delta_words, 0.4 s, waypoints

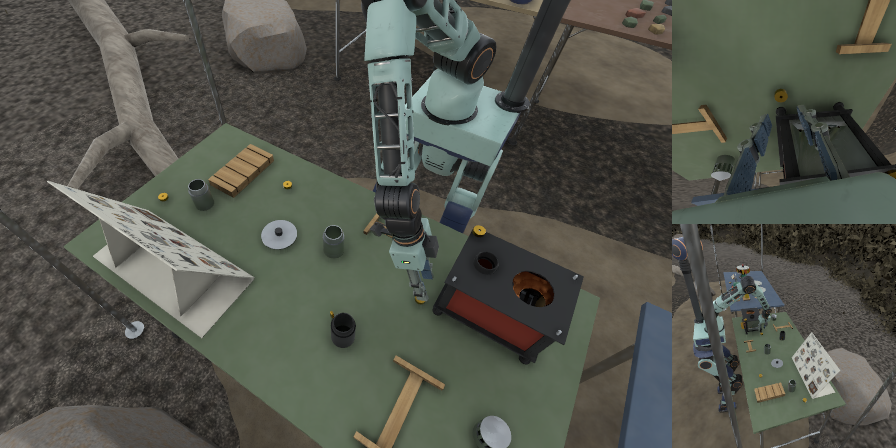R 206 774 410, 34 94 -11, 34 -2 94, 48. Base. Camera 866, 0 80 60, 100 0 0

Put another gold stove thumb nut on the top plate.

R down 63 tipnear 1 ccw 6 open 1
